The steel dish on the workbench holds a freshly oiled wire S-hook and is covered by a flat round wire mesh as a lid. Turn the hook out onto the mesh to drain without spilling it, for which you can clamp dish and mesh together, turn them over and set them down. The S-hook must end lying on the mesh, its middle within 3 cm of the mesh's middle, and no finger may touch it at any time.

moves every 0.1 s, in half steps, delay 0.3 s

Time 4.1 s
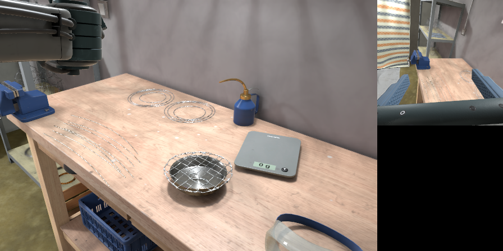C528 R440530401459518589585473544110e442508264

hold
R501502502
R505508507497504499500
R511520517495508498500
R516532528490512497500
R524548538488516496500e510490533
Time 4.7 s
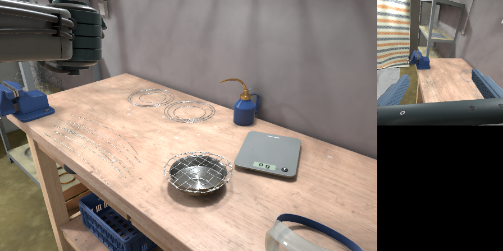C528 R440530401459518589585473544110e442508264

R531560544485522495500e512488540
R538576548482526492500e511486549
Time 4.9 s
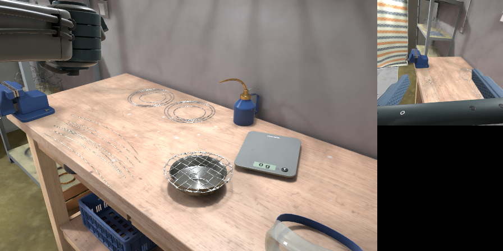C528 R441531402462520590586473543110e442508265

R542588551479528488500e509486561
R547598549476532485500e509488567
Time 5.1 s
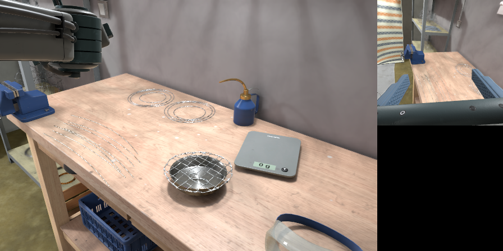C528 R443536406467524591588473539110e443507269

R554606542474536482500e507490574
R555612534473536478500e508492580
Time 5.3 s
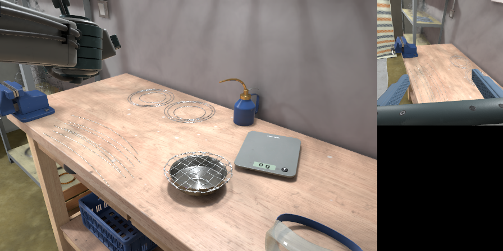C528 R447544411476531592591473532110e444505274

R556616525472538474500
R558616513472538470500
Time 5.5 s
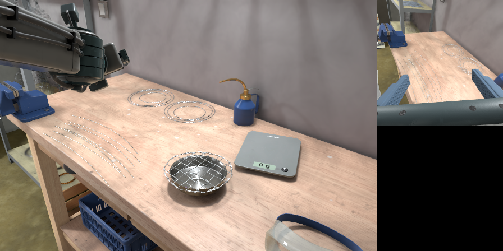C528 R452554417488539591593471524110e445504281

R556614501471538466500
R554604491472536463500
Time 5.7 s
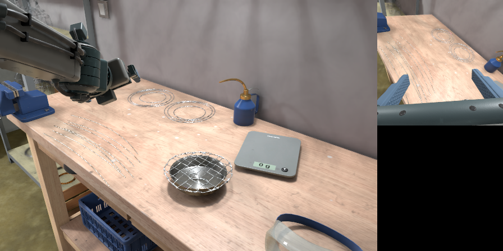C528 R458566421504548587593466515110e446503290

R551592482473534461500
R547580472474532458500
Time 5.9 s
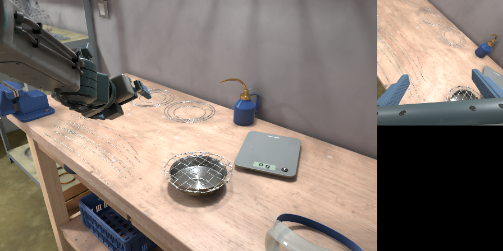C528 R464578423521556580590457506110e446503299

R539568467476528456500
R532554465477526455500
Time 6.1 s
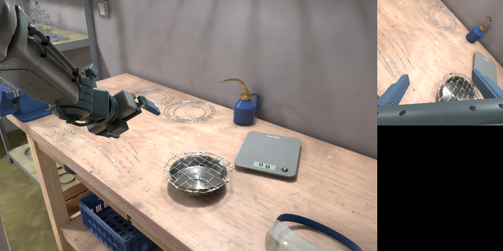C528 R469589422538559571584446500110e446504309

R525540463480522456500
R519528464483520457500e487532575
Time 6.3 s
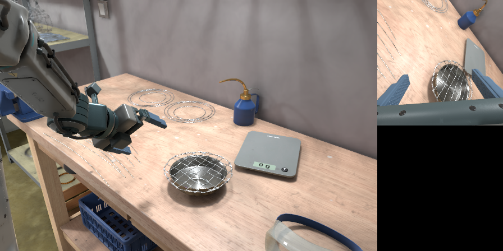C528 R474598420555559560575434496110e445506319

R511518466483516459500e488534568
R506512470486514460500e488534562
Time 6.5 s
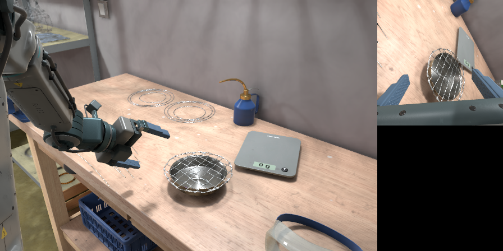C528 R478604416569553549563422495110e444509328

R501506474488510466500e485532554
R496502478491508469500e488528545
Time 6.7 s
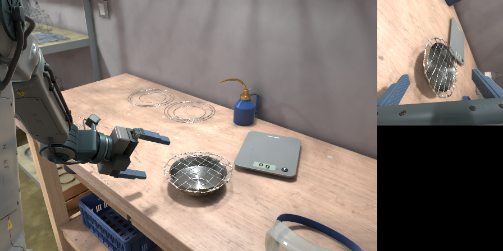C528 R480607412580544541550413497110e442512336

R496500482493506475500e489524536
R495500487495504481500e491520527
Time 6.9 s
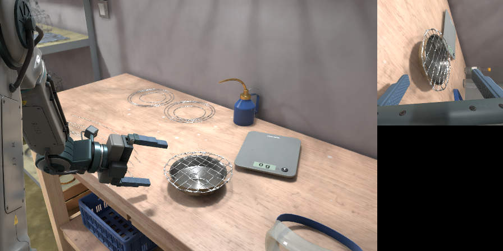C528 R481609409588534534536407499110e441516343

R495498491495502487500e494514519
R498500494497502492500
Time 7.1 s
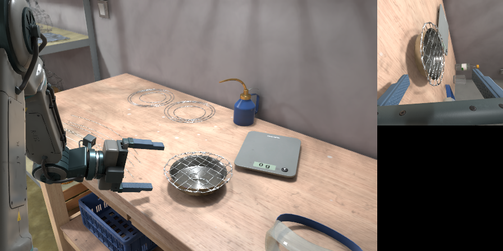C528 R480609407592525531526403502110e440518347

R499500498
hold
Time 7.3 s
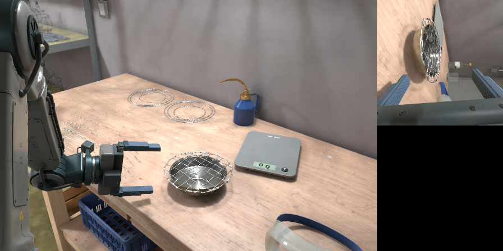C528 R480609405594519529518402503110e438521350

hold
hold
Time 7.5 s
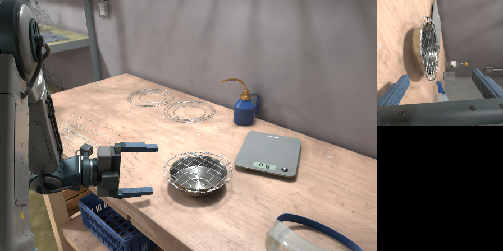C528 R479609405595516528515401505110e438522352

R505506502499502498460
R508516505501504497460
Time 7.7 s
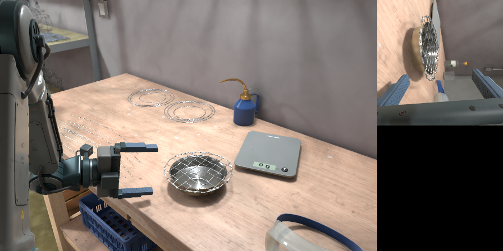C528 R479609405595516528515401504110e438522352

R514528510501508497468
R519534512501510496500
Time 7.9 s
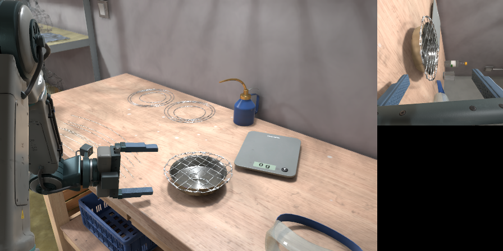C528 R479609405595516528515401504107e438522352

R526530512501512496500
R529522511501514496500
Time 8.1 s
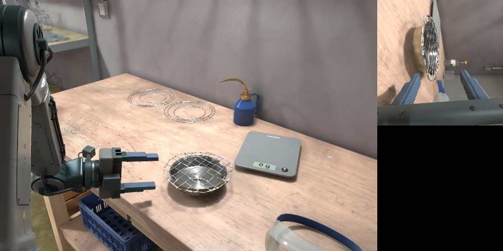C528 R480611406596515526514401504070e438523354

R530510506501512496500
R530504506501512496500
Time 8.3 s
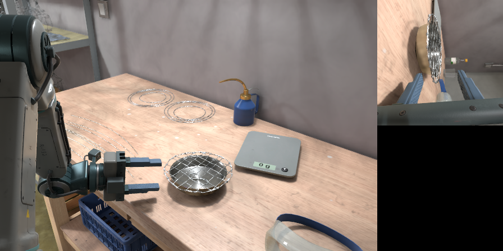C528 R483615407597513522513401503060e438527358

R523500505501508496500
R516500503501506497500
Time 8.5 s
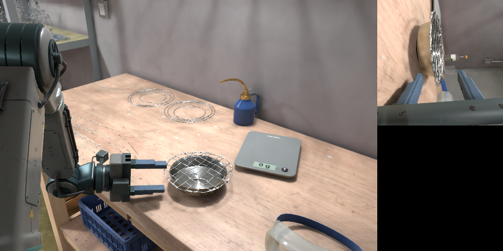C528 R486617408598511517511401502060e439530362

hold
hold
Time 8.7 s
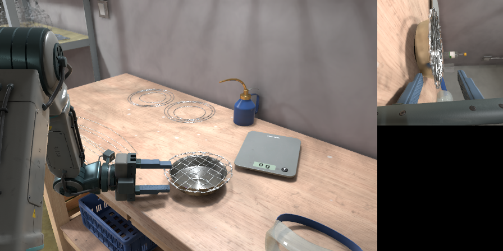C528 R489617409599510513510400501060e440532364

hold
R500500500500500500460
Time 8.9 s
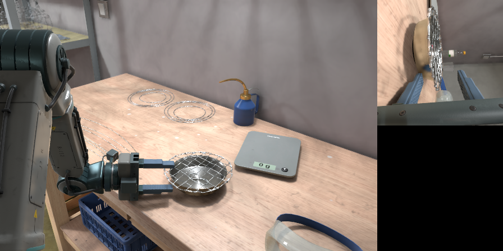C528 R490617409599509511509400501060e440533365

R500500500500500500460
R502500499500500500460
R502500499500500500480
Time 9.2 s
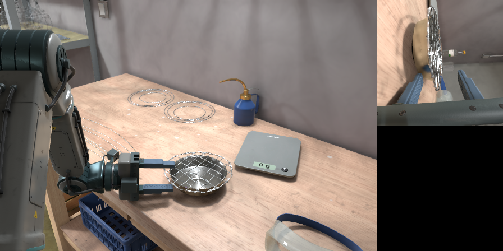C528 R490617409599509511509400501060e440533365

hold
hold
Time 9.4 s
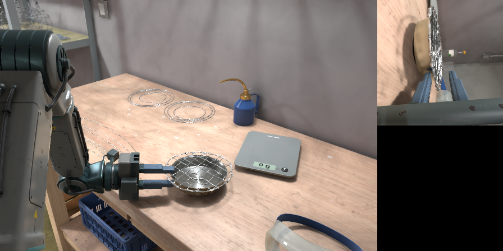C528 R490617409599509511509400501020e440533365

hold
hold
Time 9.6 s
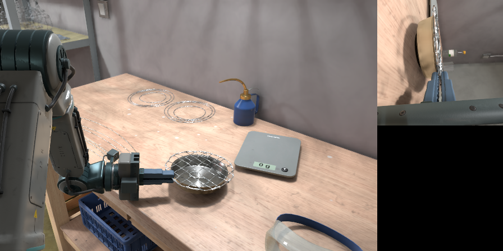C528 R490617409599509511509400501004e440533365

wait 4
R500494500499498498500
R494488500499494498500
R474484499501488497500
R454484495502484495500
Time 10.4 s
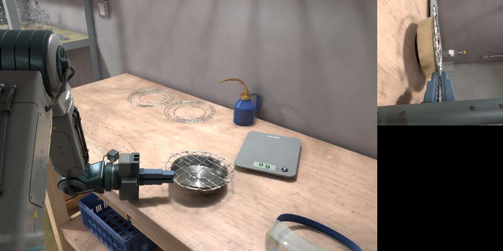C528 R490617409599509511509400501004e440533365

R433490492502480495500
R421496492502480495500
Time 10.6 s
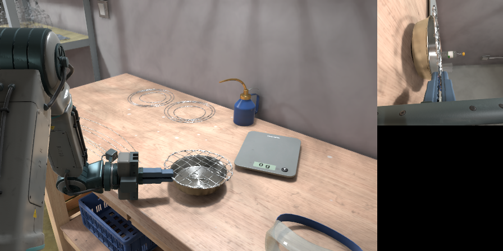C528 R489616409599508514508400501004e440532364

R414500491502480495500
R409504490501480496500
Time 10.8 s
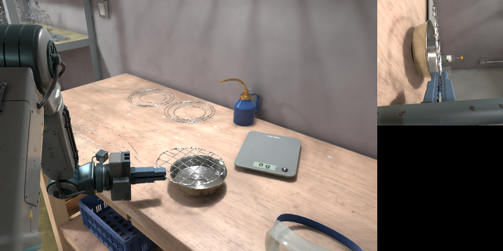C528 R483614408598507520506400501004e438531363

R411506489501480496500
R418512489502482495500
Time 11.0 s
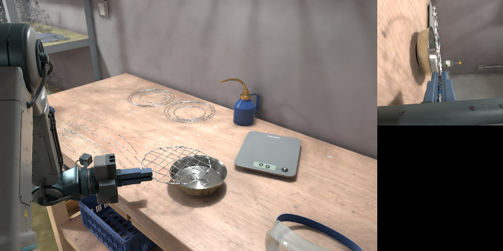C528 R475614407596505528505400501004e434530361

R436524493502486495500
R456536497501490496500
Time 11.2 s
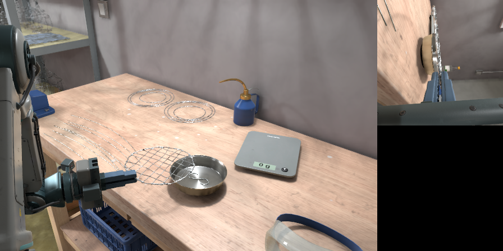C528 R465615406594504535504400501004e429531361

R481546500
R501550502500498500500
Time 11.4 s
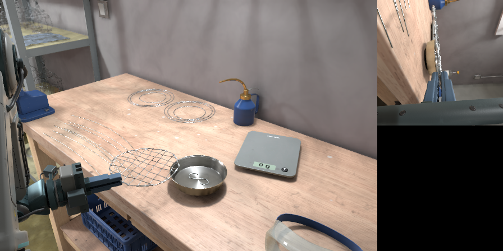C528 R456616405591502541502400500004e424532361

R510544505
R512532504
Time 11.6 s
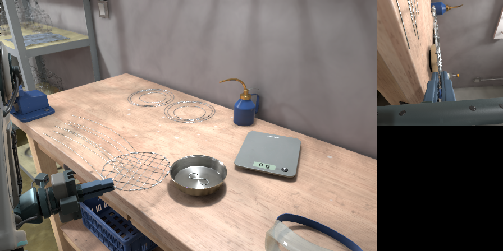C528 R452621405590500544500400501004e421535363

R508520504
R507510502500500500530
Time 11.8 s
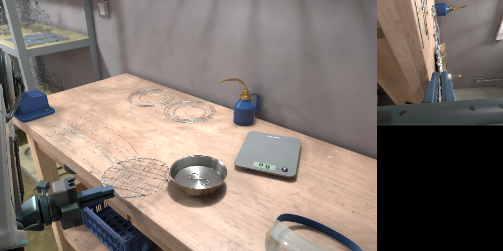C528 R453626405590501544501400501004e419540366

R504506501500500500500
hold
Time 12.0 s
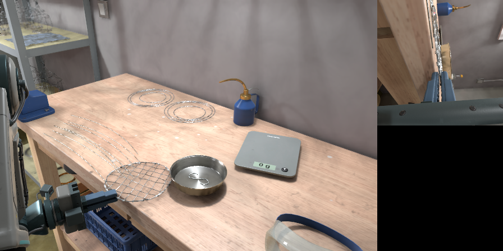C528 R454629406590501544501400501004e419543368

hold
hold
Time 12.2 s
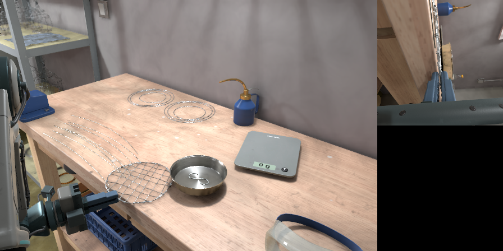C528 R455630406590501544501400500018e419544369

hold
hold
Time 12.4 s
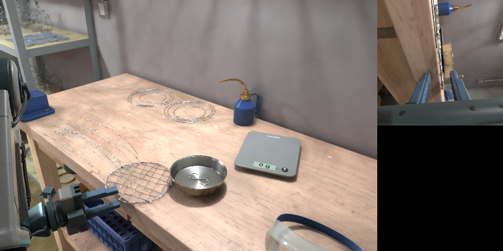C528 R455630406590501544501400500034e419545369

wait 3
R492500495
R483498489
R476494481503502501500
R473488478508504504500
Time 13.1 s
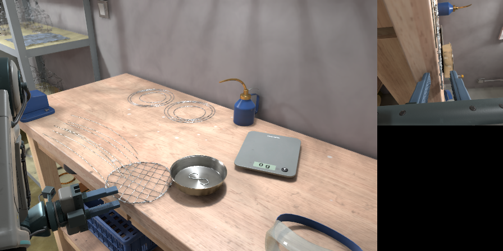C528 R455630406590501544501400500034e419544369

R480478480516506509500
R489466487522510513500
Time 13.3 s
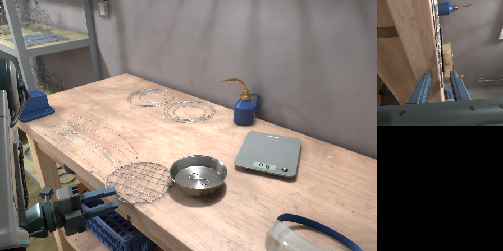C528 R453630405590501544501400500034e418544369

R498458494528514518500
R503458497530516519500
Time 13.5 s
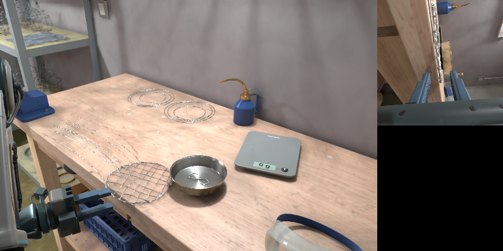C528 R450629403590501543502400498034e416544368

R514462497531516516500
R522468496529514517500
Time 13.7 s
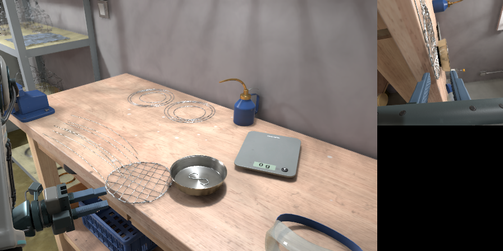C528 R449625401591502540507401490034e417540365

R531476497529514517500
R539480497530514519500
